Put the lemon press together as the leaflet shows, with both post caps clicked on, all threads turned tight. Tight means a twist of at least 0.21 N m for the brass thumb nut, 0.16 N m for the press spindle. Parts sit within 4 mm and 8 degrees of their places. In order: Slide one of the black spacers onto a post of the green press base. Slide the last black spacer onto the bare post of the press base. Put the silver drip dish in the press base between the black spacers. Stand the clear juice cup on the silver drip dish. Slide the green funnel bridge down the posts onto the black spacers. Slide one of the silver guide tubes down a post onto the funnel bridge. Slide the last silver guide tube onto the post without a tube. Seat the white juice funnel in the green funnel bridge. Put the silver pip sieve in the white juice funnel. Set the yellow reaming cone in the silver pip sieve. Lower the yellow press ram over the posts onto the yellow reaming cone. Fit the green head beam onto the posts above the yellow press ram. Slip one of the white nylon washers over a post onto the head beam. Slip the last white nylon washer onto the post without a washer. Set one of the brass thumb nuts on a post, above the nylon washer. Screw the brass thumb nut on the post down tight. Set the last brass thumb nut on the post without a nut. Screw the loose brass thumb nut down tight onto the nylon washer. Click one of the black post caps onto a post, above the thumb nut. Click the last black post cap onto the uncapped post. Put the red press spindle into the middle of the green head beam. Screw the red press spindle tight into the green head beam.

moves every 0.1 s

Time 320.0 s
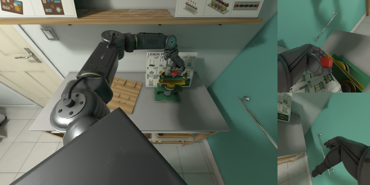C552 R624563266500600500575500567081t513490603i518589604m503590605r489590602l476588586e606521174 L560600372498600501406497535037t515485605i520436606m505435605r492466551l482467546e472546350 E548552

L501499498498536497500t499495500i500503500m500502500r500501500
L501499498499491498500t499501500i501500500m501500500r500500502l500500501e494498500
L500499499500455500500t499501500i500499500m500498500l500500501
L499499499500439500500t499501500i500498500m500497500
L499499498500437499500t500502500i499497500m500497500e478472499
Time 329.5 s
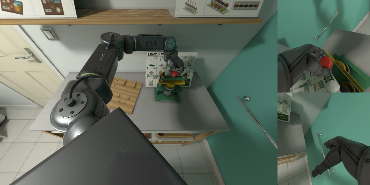C552 R624563266500600500575500567081t513490603i518589604m503590605r489590602l476588586e606520174 L560601372499600501405498531037t513485604i520436605m505436605r491465548l482465543e471548350 E548552

L499500498499543498500t499494499i500503499m500503499
L500499499499500499500t500501500i500501500m500501500
L500500499500461500500t500501500i500499500m500499500
L498499500500441500500t500501500i500498500m500498500
L498499499500437499500t500501500i500498500m500497500e476473500
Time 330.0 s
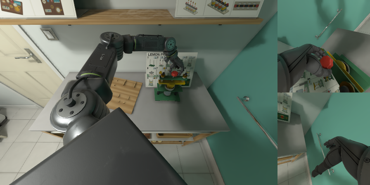C552 R624563266500600500575500567081t513490603i518589604m503590605r489590602l476588586e606521174 L560602372498600501400498508041t513488604i520434605m505434605r491465548l482465543e470547350 E548552

L499498498500439498500t500503500i499498500m500497500
L500499497500440499500t500504500i499496500m500496500e500479498
L501499498500438499500m500497500
L501499500501435499500t500495500i500504500m500504500r500501508l500502507
L501498501502433499500i501505500m500505500
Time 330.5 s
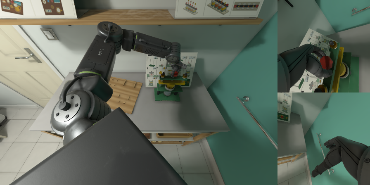C552 R624563266500600500575500567081t513490603i518589604m503590605r489590602l476588586e606521174 L560602371499600498436498423043t513489604i519433605m505433605r491466551l482467546e470539349 E548552

L500498500503442499500m500505500
L500498499502482500500t500498500i500499500m499500500e514498498
L500499499501525500500t501493499i500501500m500501499r500500499l500500499
L498499499500555501500t501489499i499504500m500504499r500500497l501500498
L497500500500565500500t501488498e472507503
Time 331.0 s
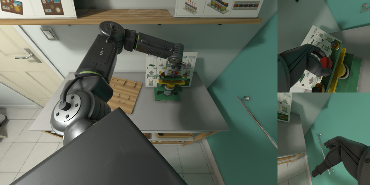C552 R624563266500600500575500567081t513490603i518589604m503590605r489590602l476588586e605520174 L560601371499600499430498428038t514486604i520436605m505435605r491466554l482467549e472539349 E548552

L497500501500564499500t499488498i499505499m500507499r500500498l501499498
L499499501501562499500i500506499r500500498l501500498
L499499501501561499500r500500498
L499499501500563498500t497489498r500500498l500500498
L499499501499565498500r500500498l500500498
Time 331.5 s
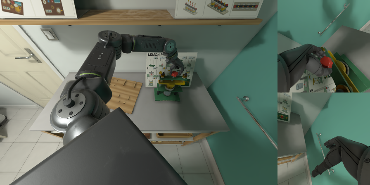C552 R624563266500600500575500567081t513490603i518589604m503590605r489590602l476588586e606521174 L560602372498600501401498515037t515485604i520436605m505436605r492466551l482467546e469546350 E548552

L499499500498566498500i499505500m500506499
L500499499498535498500t498495500i499502500m500503500l501500500e529510497
L500499499499491498500t500501500i500501500m500500499r500500501l500500501
L500499500500455500500t500501500i500499500m500499500
L498499499500440500500t500501500i500498500m500497500l500500501e468478502
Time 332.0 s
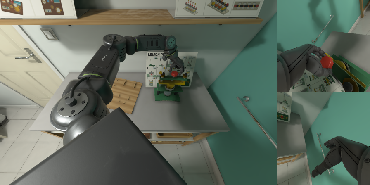C552 R624563266500600500575500567081t513490603i518589604m503590605r489590602l476588586e605521174 L560602372498600501403498524040t515487605i521434606m505435605r492466551l482467546e473549350 E548552

L499499498500438499500t501502500i500498500m500497500
L500499497500440498500t500504500i500497500m500496500
L500499497500440498500i500497500e501482498
L501499499501437499500r500500502l500500501
L500498500501434499500t497494500i499505500m500505500r500500505l500500504
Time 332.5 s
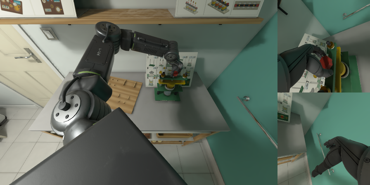C552 R624562266500600500575500567081t513490603i518589604m503590605r489590602l476588586e606520174 L560602371499600499424498435047t515491605i521431606m505431605r492466552l482467547e468539349 E548552

L500497501502432499500t498494500i499505500m500505500r500500504
L500498500502440499500i499505500m500505500
L500498500502461500500t500498500i500501500m500499500
Lt501493499i500502499m500501499r500500499l500500499
Lt502488498i500504499m500503499r500500497l501500498
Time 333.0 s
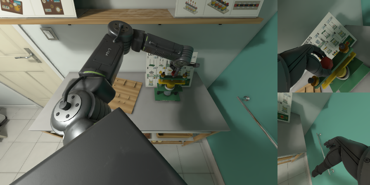C552 R624562266500600500575500567081t513490603i518589604m503590605r489590602l476588586e605520174 L560601372500600500478500402039t512487605i520436605m505435605r492466555l482467549e480538348 E548552

Lt502487498m500504499
Lt502487498i500505499m500505499l501500498
L499500500500508501500t501487498i499506499r500500498l500500498
L499500500500530501500r500500498e481500503
L499500500499551501500i499505500r500500498l500500498
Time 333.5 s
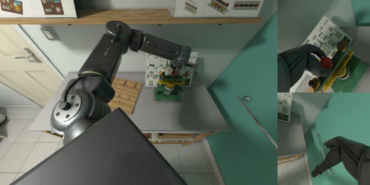C552 R624563266500600500575500567081t513490603i518589604m503590605r489590602l476588586e605520174 L560601372499600500459500409037t512486604i519437605m505436604r492466551l482467546e478538349 E548552

L498500499499563500500r500500498
L498501499499566500500r500500498l500499498e472508503
L499500499500564499500
L499500500500561499500
L499500500500561499500i500507499m500506499r500499499l500499499
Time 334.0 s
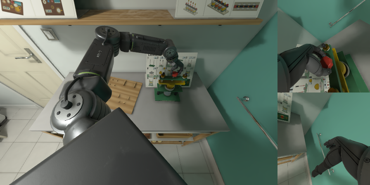C552 R624563266500600500575500567081t513490603i518589604m503590605r489590602l476588586e606521174 L560602371498600501402498481037t513485604i520436605m505436604r492466549l482466544e467542350 E548552

L499500500500563499500
L499500499499566498500
L499500498498563498500t499491498i499505499m500504499r500499499
L500500498498527498500t499497500i500502500m500502500r500500499e523508498
L500500499499483499500t500501500i500499500m500499500r500501500
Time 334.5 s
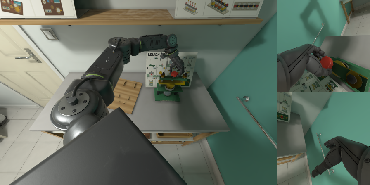C552 R624563266500600500575500567081t513490603i518589604m503590605r489590602l476588586e605521174 L560602371500600501416499554038t514486604i520436605m505436604r492465548l482465544e478551349 E548552

L499500499500451500500m500498500r500501501
L498499499500439500500t500501500i500498500m500497500e469476501
L499498498500438498500t500502500i500498500m500497500
L500499497500439498500t500504500i500496500m500496500
L501499497500439498500m500498500e505487499
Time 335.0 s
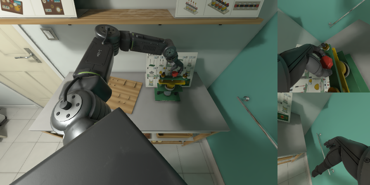C552 R624563266500600500575500567081t513490603i518589604m503590605r489590602l476588586e606520174 L560602371498600500406498465046t513490605i520431605m505431605r492466549l482465543e467541350 E548552

L501499499500437499500r500500502l500501502
L500498501501434499500t499494500i499505500m500504501r500500507l500502507
L500498501501432499500t499494500e541494496
L500498500502456499500m500504501
L500498499502500500500t501498500i500501500m500500499e504495499
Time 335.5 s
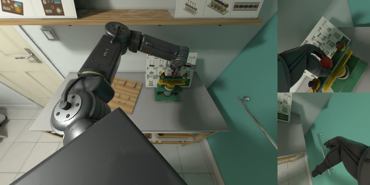C552 R624563266500600500575500567081t513490603i518589604m503590605r489590602l476588586e605521174 L560602372501600500464500407040t511487605i520435605m505435606r492466555l482467550e477539349 E548552

L499499499501539501500t501494499i500501499m500502499r500500499l501500499e479500502
L498500499500560501500t502489498i500504499m500504498r500500497l501500498
L497500500500565500500t501488498m500505499
L498499501500563499500t499488498i500506500m500507499l501500498
L499499502500561499500r500500498l501500498
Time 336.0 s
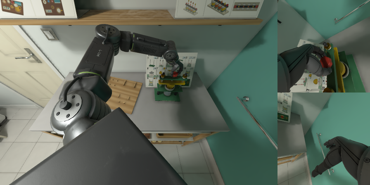C552 R624563266500600500575500567081t513490603i518589604m503590605r489590602l476588586e606521174 L560603371498600500409498459037t515484604i520436605m505435605r492466553l483467548e468541350 E548552

L499499501500561499500t497490498r500500498
L499499501499563498500t497489498r500500498l500500498
L499499500498566498500e538522498
L500499500498558498500t497492499i499504499m500504499r500500499
L500499500499519498500t499498500i500501500m500501500r500500501l500500501
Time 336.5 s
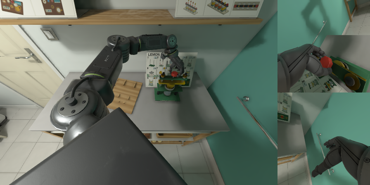C552 R624563266500600500575500567081t513490603i518589604m503590605r489590602l476588586e606520174 L560602371499600501416499554037t515485604i520436605m505435605r492466550l483467546e477550350 E548552

Re500499501 L500499500500476499500t500501500i500499500m500499500r500500501e483491502
L499499500500448500500t499501500i500498500m500498500
L499499499500439499500t499501500i500498500m500498500
L499499498499440498500t500502500i500498500m500497500e485468498
L500498497499442498500t500504500i500497500m500496500e496477498
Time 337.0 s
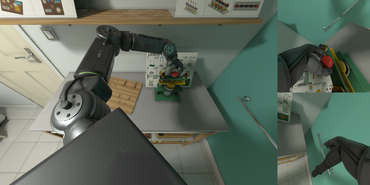C552 R624563266500600500575500567081t513490603i518589604m503590605r489590602l476588586e606520174 L560603372498600501401498489042t515487605i521433605m505433605r492466551l482467547e468542350 E548552

L500498497500442499500m500498500e504491499
L501499499501438499500t499503500i499498500m500499500r500500501l500500501
L501498501502434499500t498494500i499505500m500505500r499500504l500500503
L500498501502432499500t498494500
L500498500502444499500m500505500e539497495
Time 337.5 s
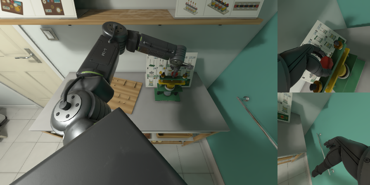C552 R624563266500600500575500567081t513490603i518589604m503590605r489590602l476588586e606520174 L560603372499600499451499413041t513488605i520434606m505434605r492467555l482467549e475539349 E548552

L500498499502466500500t500498500i500500499m499500500
L499499499501485501500t501493499i500502499m500501499r500500499l500500499
Lt502488498i500504499m500503499r500500497l500500498
Lt502488498m500504499l501500498
Lt502487498i499506500m500506499l501500498
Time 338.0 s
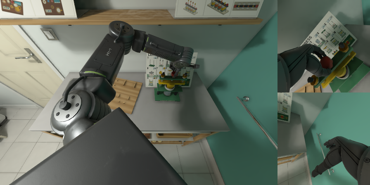C552 R624563266500600500575500567081t513490603i518589604m503590605r489590602l476588586e605520174 L560602371500600500479500402037t512486604i520436605m505435605r491467553l482467548e481538348 E548552

L499500501500512500500r500500498l501499498
L499500500500534500500r500500498
L499500500499554500500r500500498l500500498e465503504
L499500499499565500500t500487498m500504499r500500498l500500498
L499500499499566500500
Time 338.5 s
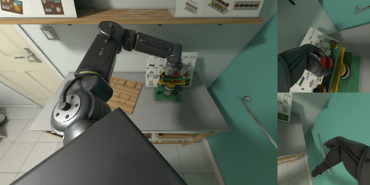C552 R624562266500600500575500567081t513490603i518589604m503590605r489590602l476588586e606520174 L560602371498600499432498427037t513486604i520436605m505436605r492467550l482467545e472539349 E548552

L499500499500563499500r500499498l500499498
L499500500500561499500
L499500500500562498500
L499500500499564498500
L499500499499566498500t499489498r500499499l500499499e538523498
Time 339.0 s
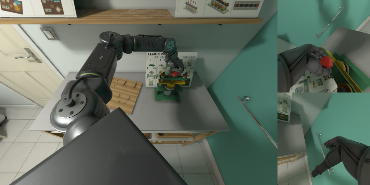C552 R624562266500600500575500567081t513490603i518589604m503590605r489590602l476588586e605520174 L560602372498600501403498523037t513485604i520435605m505436605r492466548l482466544e470547350 E548552

L500500498498557498500t499492499i500505500m500504500
L500500498499518498500t499498500i500502500m500501500r499500500l501500500
L500500499500475499500t500501500i500499500m500499500r500501501l500501501
Re500499502 L498499500501447500500t500501500m500498500e466481503
L498499499500438499500t500501500i499498500m500498500
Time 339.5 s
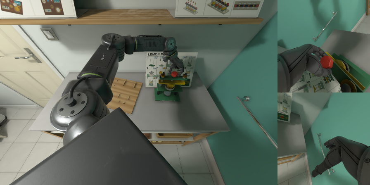C552 R624563266500600500575500567081t513490603i518589604m503590605r489590602l476588586e605520174 L560603372498600502401498516040t513487605i520433606m505434605r492466549l482466544e472548350 E548552

L499498498500438498500t500502500i499498500m500497500
L500499497499440498500t500504500i500496500m500496500
L501498498500439498500m500497500e508488499
L501498499501436499500t500498500i500501500m500501501r500500505l501501505
L501497500502433499500t500494500i500504500m500505501r500500507l501501506
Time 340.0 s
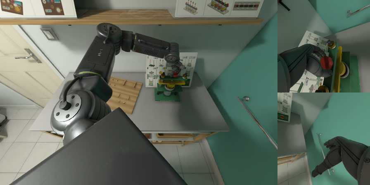C552 R624563266500600500575500567081t513490603i518589604m503590605r489590602l476588586e605520174 L560603371498600499430498429045t513489605i520431606m505431605r492466551l482467546e469540349 E548552

L500498501502433499500t500495500m500505500e543494495
L500498500502465499500t500496500i500505500m500505500
L500499499501510500500i500501499m500501499
L499499499500546501500t501492499i500503499m500502499r500500499l500500499
L498500499500562501500t502487498i500504499m500504498r500500497l500500498e469507503
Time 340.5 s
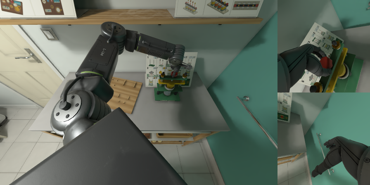C552 R624563266500600500575500567081t513490603i518589604m503590605r489590602l476588586e605520174 L560602371498600499436498423038t513486605i520436605m505435605r492466555l482467549e473539349 E548552

L497500500500565500500t500488498m500505499
L498499500500563499500t499488498i499505500m500507499l501500498
L499499501500561498500t498489498i499506500m500508499r500500498l501499498
L500499501500562498500t497490498r500500498
L499499500499564498500t497489498r500500498l500500498
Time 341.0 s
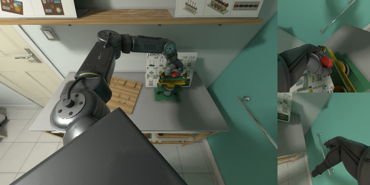C552 R624563266500600500575500567081t513490603i518589604m503590605r489590602l476588586e605520174 L560603372497600501400497508037t514485605i520436605m505436605r492466551l483466546e468546350 E548552

L499499500499566498500e542523497
L499499499498551498500t498493499i500503499m500504499l500500499
L500499499499509498500t500499500i500501500m500501500r500500501l500500501
Re500499501 L500499499500468499500t500501500i500499500m500499500e478490502
L499499499500444500500t500501500i500498500m500498500
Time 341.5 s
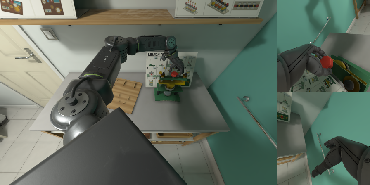C552 R624563266500600500575500567081t513490603i518589604m503590605r489590602l476588586e605520174 L560603372498600501405498531040t514487605i520434606m505435606r492466551l482467546e474550350 E548552

L498499499500438499500t500502500i499498500m500497500
L499499498500438498500t501502500i500498500m500497500
L500499497500440498500t500504500i499496500m500496500r500500501l500500501
L501499498500438499500t499503500i500497500r500500502
L501498499501436499500t498497500i500502500m501503500r500500504l500500503
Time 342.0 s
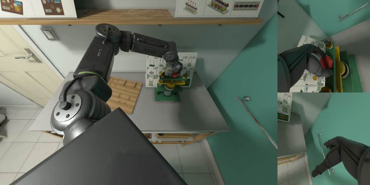C552 R624563266500600500575500567081t513490603i518589604m503590605r489590602l476588586e605520174 L560603371498600499419498441048t514490605i520430605m505430606r492466553l482467547e468541350 E548552

L500498501502433499500t498494500i500505500m501505500
L500497501502434499500t499495500m500505500e543495495
L500498500502452500500t500500499i500505500m500504500
Lt501496499i500501499m500501499
Lt502490499i500502500m500503499r500500498l500500499
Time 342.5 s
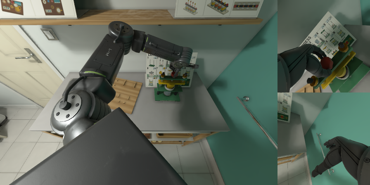C552 R624563266500600500575500567081t513490603i518589604m503590605r489590602l476588586e605520174 L560603372500600500478500403039t512488604i520436605m505436605r492466556l482467550e480539348 E548552

Lt502487498i500503499m500504498l500500498
L498499500500499500500t502488499r500500497l501500498
Lt502487498i499505499m500506498l501500498
Lm500506499r500500498l501500498
L499499500500502500500t501487498r500500498
L499500500500521500500r500500498l500500498e487499502
